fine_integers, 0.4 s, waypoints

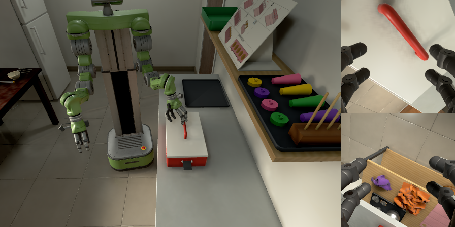R 666 -196 951, 37 7 -93, -91 -16 -38, 76, tips 18 -46 147, 18 46 146, -18 46 146, -18 -46 146. L 579 346 973, 25 23 -94, 73 59 34, 76, tips 19 46 147, 18 -46 146, -18 -46 146, -18 46 147. Base. Camera 1472 103 1796, -75 16 -64, 20 98 1
66563,-19606,95099,-21683,18117,-3535,7581,1842,-4591,14679,1842,4590,14650,-1842,4590,14650,-1842,-4593,14649,57924,34576,97324,12764,26883,4782,7553,1854,4554,14666,1842,-4598,14631,-1842,-4611,14632,-1842,4570,14663,0,0,0

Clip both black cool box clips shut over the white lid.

66561,-19596,95105,-21694,18126,-3529,7654,1842,-4625,14603,1842,4692,14682,-1842,4692,14682,-1842,-4693,14682,57150,33925,97722,16266,24268,4349,7595,1854,4581,14667,1842,-4535,14693,-1842,-4636,14626,-1842,4508,14722,3,4,2
